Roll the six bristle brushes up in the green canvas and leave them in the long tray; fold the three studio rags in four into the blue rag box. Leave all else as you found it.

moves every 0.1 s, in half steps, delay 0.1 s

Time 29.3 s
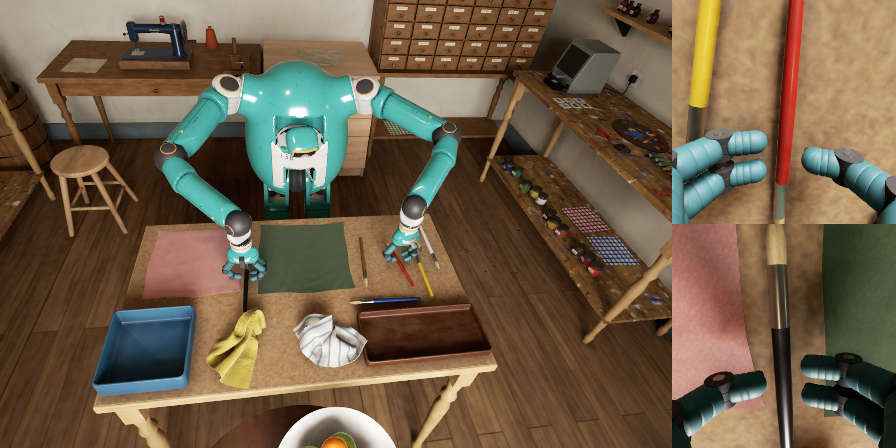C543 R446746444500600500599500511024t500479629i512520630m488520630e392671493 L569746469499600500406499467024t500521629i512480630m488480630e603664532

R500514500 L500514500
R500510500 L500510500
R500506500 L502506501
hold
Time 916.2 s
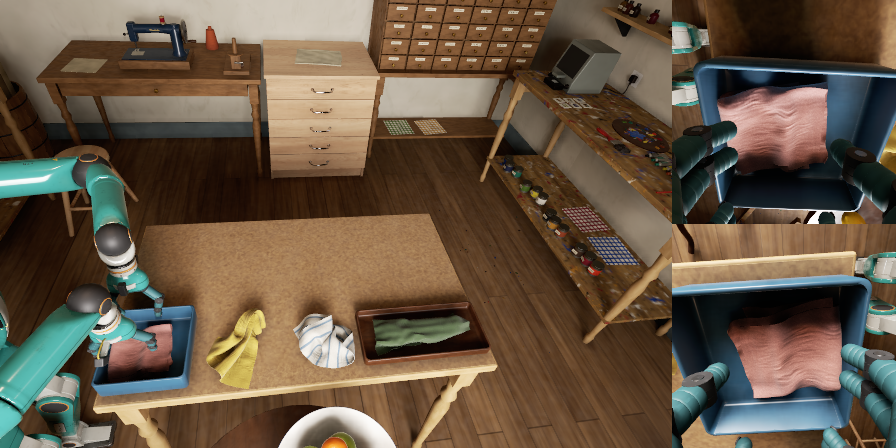C543 R392719371498599514401500489085t500450646i512551647m488552647e369655291 L388719394502599486599500511073t500546645i512455646m488455646e349665467

R500498498t500497500m500501500
Ri500501500
hold
R506498501498500498500t500503500i500499500m500499500 L506498501500498498500t500499500i500501500m500501500
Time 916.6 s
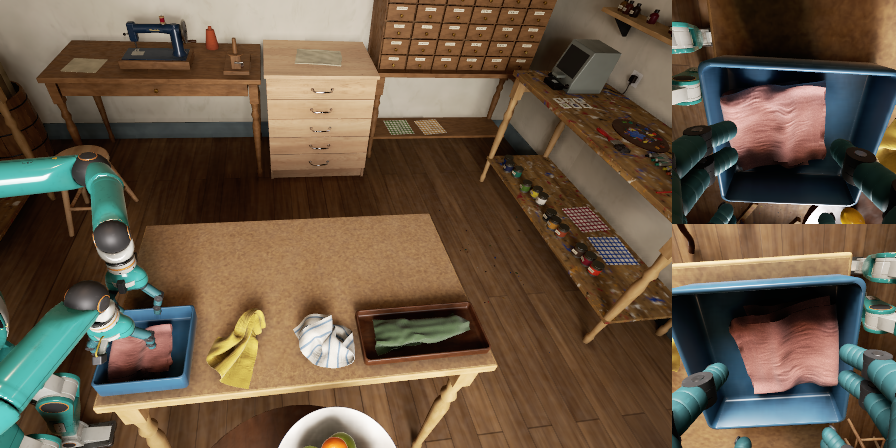C543 R392718370498599514401500489088t500447645i512551647m488552647e369655291 L388718394501599486599500511073t500546645i512455646m488455646e349664467

R518496500499502494500t500507500i500495500m500496500 L516494504503498494500
R528492502497502490500t500505500i500496500 L527490508505498491500t500498500i500502500m500502500
R534488501498502488500t500506500i500496500m500496500 L535488511506500489500t500494500i500505500m500505500
R540484503498502486500t500499500m500498500 L541486513506500487500t500498500i500502500m500502500
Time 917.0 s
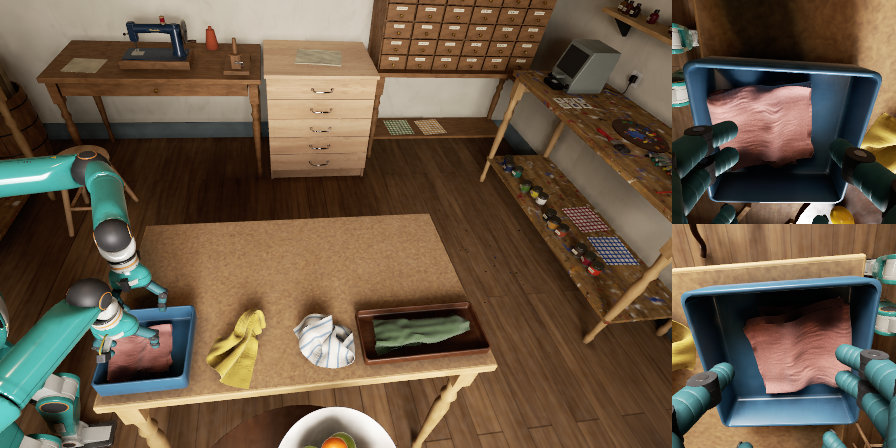C543 R397716370505599512401506490079t500452645i512548647m488548647e369653292 L394716396508599489599494512070t500544645i512457646m488457646e350662466

R546484502496502483500t500501500i500497500m500497500 L545486514508498485500t500491500i500507500m500507500
R548484502496500481500t500501500i500495500m500495500 L547484514508498485500t500499500i500501500m500501500
R550482503496500481500t500503500i500496500e502480514 L550482515508498483500t500494500i500505500m500505500
R550482503496502481500t500503500i500495500m500495500 L552482515508498483500t500501500i500502500m500501500
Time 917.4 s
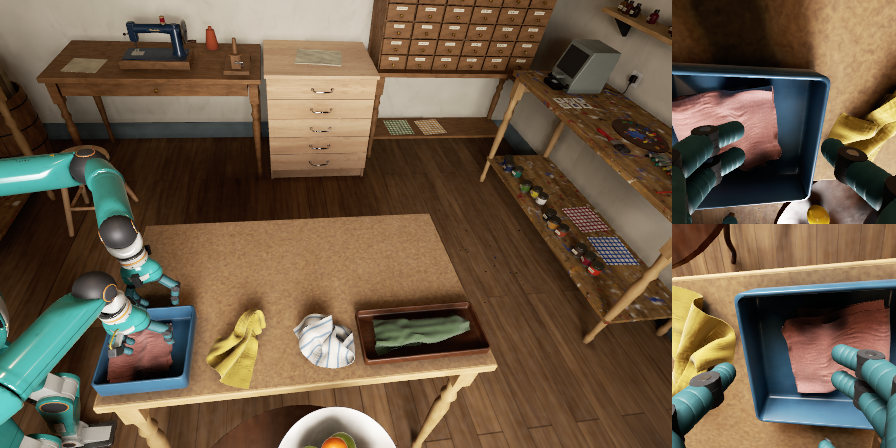C543 R406713371516598510402517490075t500453645i512544647m488545647e370651294 L403713399517598494598483512061t500539645i512461646m488461646e350660465

R552480503496502481500t500503500m500496500 L550482515508498483500
R550484503496502481500t500504500i500495500m500495500 L548484517508498483500t500499500m500501500
R548484502498500484500t500504500m500496500 L547484514506500483500t500494500i500503500m500504500
R544484502498500484500t500505500i500495500m500495500 L543486514506500485500t500498500i500501500m500501500
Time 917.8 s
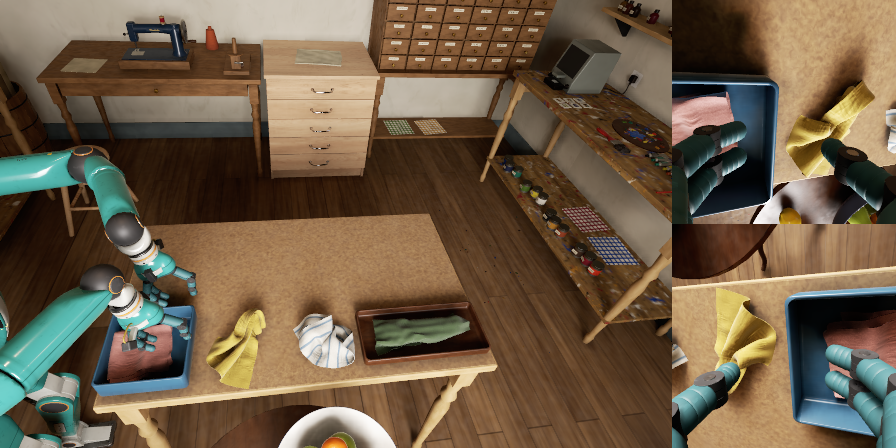C543 R418709371529595507405530491066t500457646i512540647m488540647e370648298 L414709402530595500595470512058t500538645i512463646m488462646e352657462

R540486501498500486500t500505500m500496500 L539486511506500487500t500492499i500507500m500506500
R532488502498500488500t500505500i500495500m500495500 L533488510506500489500t500499500i500501500m500501500
R526490501497500490500t500505500 L527492508505500491500t500495500i500504500m500504500
R518494500499500492500 L517494506t500502500i500501500m500501500
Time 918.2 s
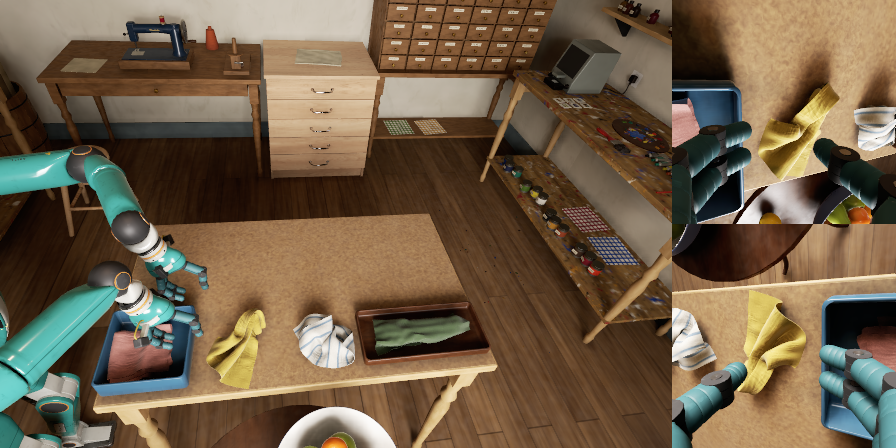C543 R426706371538592505408538490056t500463646i512535647m488535647e371647300 L422706404539592504592461510049t500532645i512467646m488466646e352655461

R508498499t500509499i500493499m500492499 L508498503t500502500
Rt500502500i500498500m500498500 L502500500500500498500
R500500500i500501500m500501500
Rt500497500i500502500m500503500
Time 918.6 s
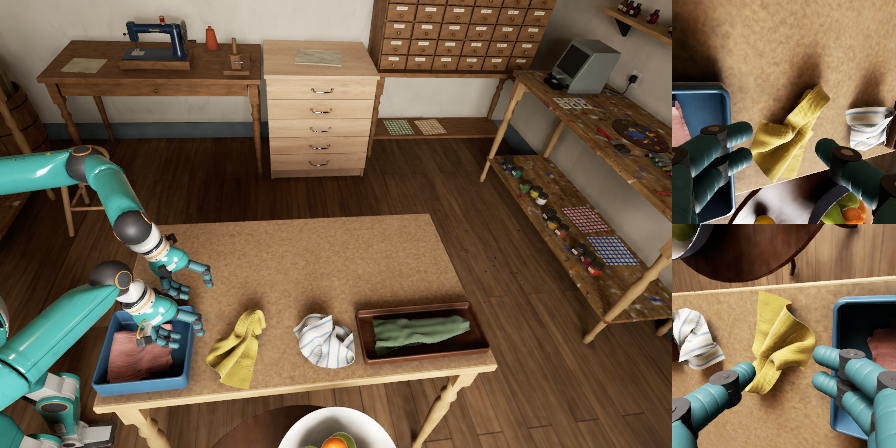C543 R428706371540591505409541490047t500468645i512531646m488531647e371647301 L424706405541591504591459510050t500534645i512467647m488467646e353655460

Rt500498500 B503500500
B514500499
B528500499
B534500499
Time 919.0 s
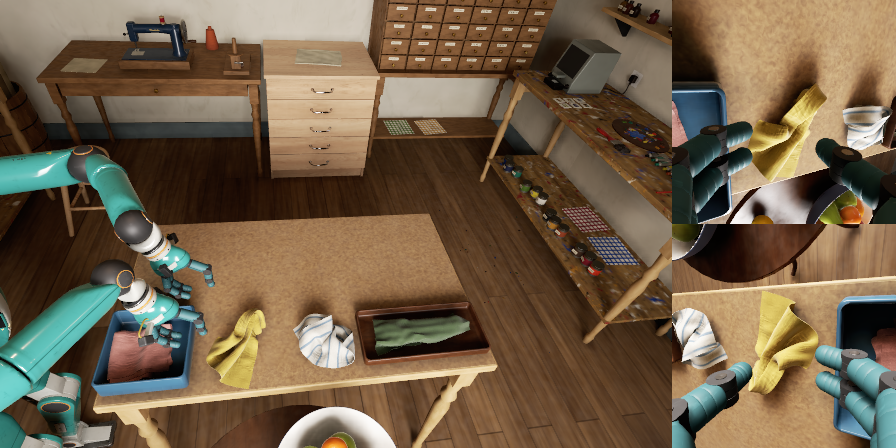C543 R430705371541591505410541490050t500466645i512533646m488533647e373647301 L427705405541591504590459510050t500534645i512467647m488467646e355655460

B528500499
hold
hold
hold
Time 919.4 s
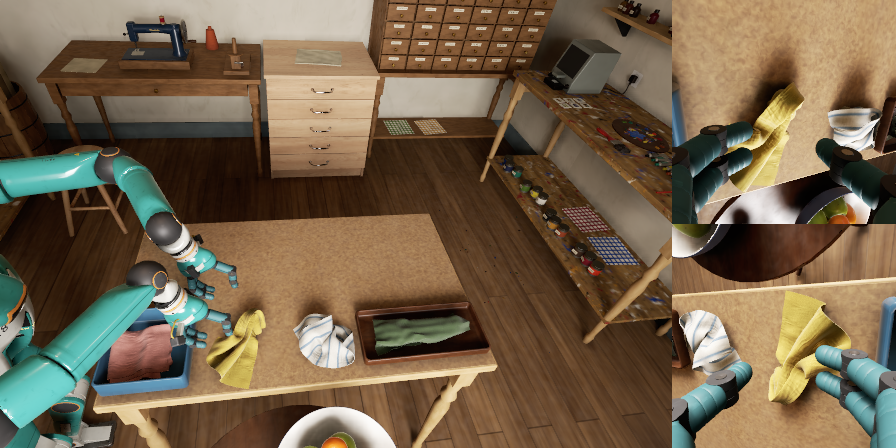C543 R441706372540591505409541490050t500466645i512533646m488533647e384647302 L438706406540591504591459510050t500534645i512467647m488467646e366655461

hold
hold
hold
hold
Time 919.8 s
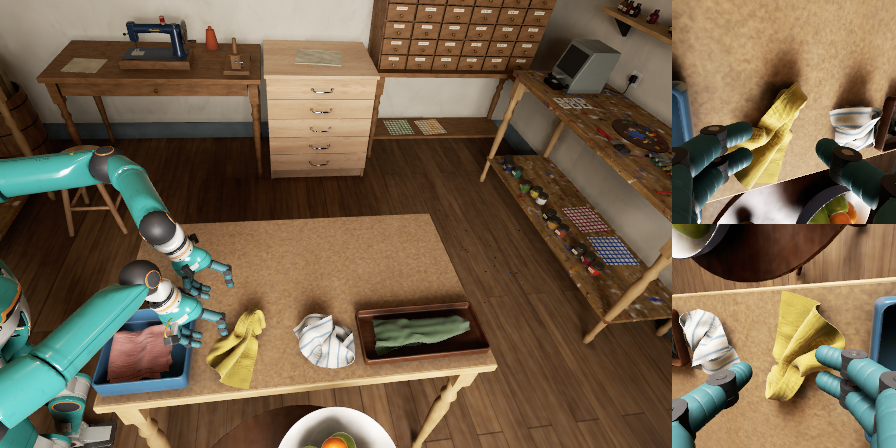C543 R441706372540591505409540490050t500466645i512533646m488533647e383647302 L437706406540591504591459510050t500534645i512467647m488467646e365655461

hold
hold
hold
R502506500 L502506500
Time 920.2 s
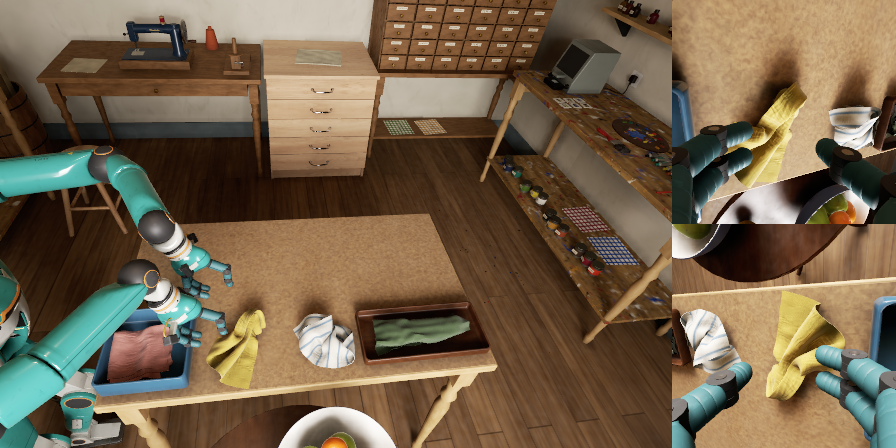C543 R440706372540591505409541490050t500466645i512533646m488533647e383647302 L437706406541591504591459510050t500534645i512467647m488467646e365655461

R500524500500500502500e512530498 L500524500500500502500e509526505
R498550500499500504500e527564491 L498550500499500504500e523556513
R498568500499500506500e536586487 L500568502499500506500e530576518
R504548501500500500500e532580486 L504548501500500500500e528570520
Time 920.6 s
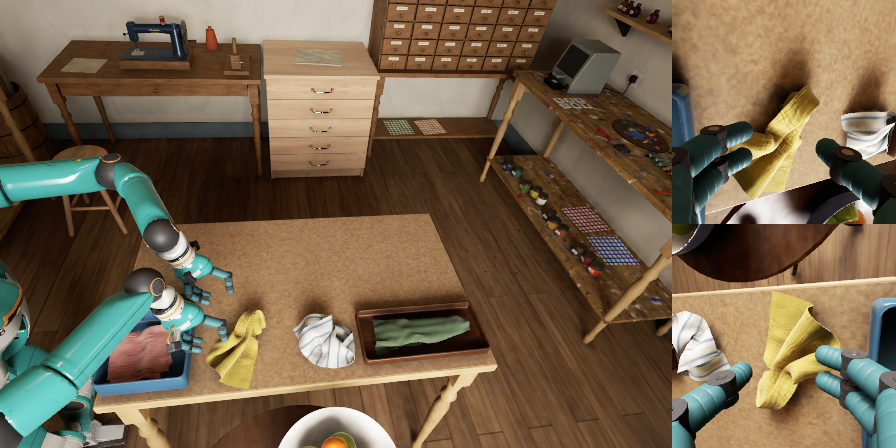C543 R440717372537593504408537490050t500466645i512533646m488533646e388659301 L436717406537593504592463510050t500534645i512467647m488467646e369666463

R502528500e526570487 L502528500e522560517
R498522500501500496500e523568491 L498522500501500496500e521556513
R500508500501500496500e521558493 L500506500501500496500e519548511
R502492500501500496500e512536498 L502492500501500496500e511528506
